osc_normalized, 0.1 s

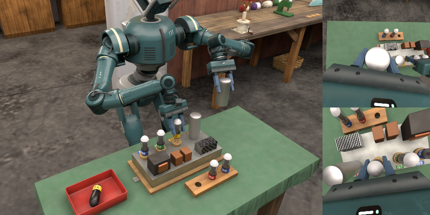R 500 -141 141, 42 0 -91, 1 -100 0, 35. L 514 84 281, 61 -17 -77, -27 -96 0, 50. Base. Camera 1270 -708 879, -71 44 -55, 52 85 1

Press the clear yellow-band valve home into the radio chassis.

[0.001, -0.001, -0.004, 0.000, 0.000, 0.000, 0.55, 0.000, 0.000, 0.000, 0.000, 0.000, 0.000, 0.27, 0.000, 0.000, 0.000]
